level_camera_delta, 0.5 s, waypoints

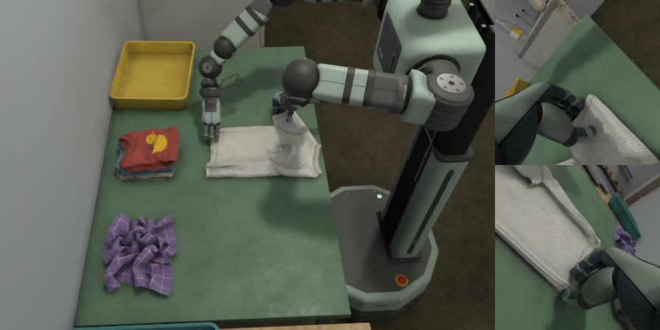R -105 1126 1018, -1 100 0, 0 0 -100, 23, tips 12 21 105, 17 57 105, 4 57 105, -11 58 102. L 114 1127 1094, -1 100 1, 35 1 -94, 30, tips 12 -18 104, 18 -60 105, 3 -61 106, -10 -61 102. Base. Camera 1920, -1 79 62, 100 1 0

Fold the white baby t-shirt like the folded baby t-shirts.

R500502501500500500485t500508500i500492500m500492500r500491500 L500502499500500500487t500494500i500508500m500510499r500507500 B500500500
